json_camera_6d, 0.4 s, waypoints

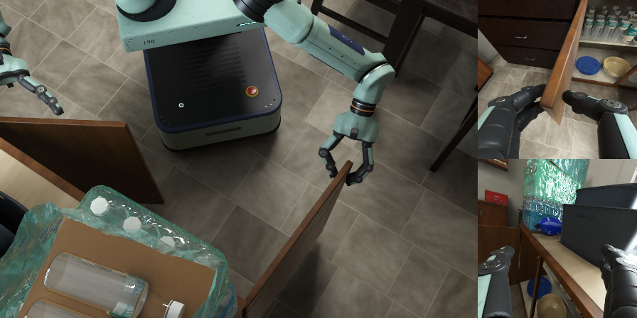R -534 -98 1300, 39 87 -30, -91 32 -26, 152, tips 0 -92 177, 15 90 178, -15 90 178. L 271 41 1412, -21 89 40, -95 -28 14, 22, tips 0 20 172, 15 -24 175, -15 -25 175. Camera 2012, -2 -38 -92
{"right": {"position": [-0.534, -0.098, 1.300], "rotation": [0.133, -0.373, -0.918, -0.911, 0.319, -0.261], "gripper": 0.152, "thumb": [0.000, -0.092, 0.177], "index": [0.015, 0.090, 0.178], "middle": [-0.015, 0.090, 0.178]}, "left": {"position": [0.271, 0.041, 1.412], "rotation": [-0.237, 0.350, -0.906, -0.949, -0.281, 0.139], "gripper": 0.022, "thumb": [0.000, 0.020, 0.172], "index": [0.015, -0.024, 0.175], "middle": [-0.015, -0.025, 0.175]}}

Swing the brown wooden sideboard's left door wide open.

{"right": {"position": [-0.534, -0.097, 1.300], "rotation": [0.133, -0.373, -0.918, -0.911, 0.319, -0.261], "gripper": 0.152, "thumb": [0.000, -0.092, 0.177], "index": [0.015, 0.090, 0.178], "middle": [-0.015, 0.090, 0.178]}, "left": {"position": [0.307, 0.067, 1.401], "rotation": [-0.234, 0.337, -0.912, -0.949, -0.281, 0.140], "gripper": 0.047, "thumb": [0.000, 0.035, 0.177], "index": [0.015, -0.033, 0.178], "middle": [-0.015, -0.034, 0.178]}}
